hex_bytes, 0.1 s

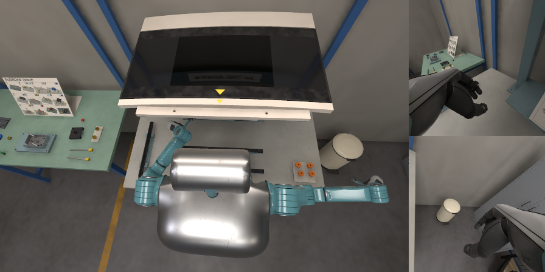R 723 1106 222, 3 100 0, 83 -2 55, 28, tips 15 17 125, 16 77 126, 6 43 74. L -243 1068 598, 16 85 50, 94 3 -34, 23, tips 15 -28 124, 22 -66 125, 4 -65 126. Base. Camera 1336, -7 90 43, 100 8 0

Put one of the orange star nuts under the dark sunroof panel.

7F37F181180C80780EB4D8008008008008008008008008008008147FF8038037E2C28800800800800800800800800800800800800
